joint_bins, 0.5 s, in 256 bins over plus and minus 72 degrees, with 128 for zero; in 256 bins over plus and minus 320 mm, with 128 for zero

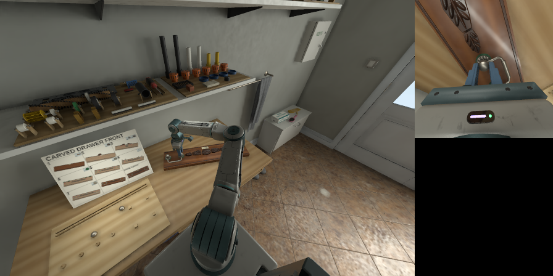R joints 64 83 81 92 -83 81 166, 586 -199 62, 0 1 -100, -65 76 1, 23. Torso joints 589. Base. Camera -14 94 767, 55 -50 -67, -67 -74 0

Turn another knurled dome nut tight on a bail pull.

128 128 128 128 128 128 128 88 128 128 128 128
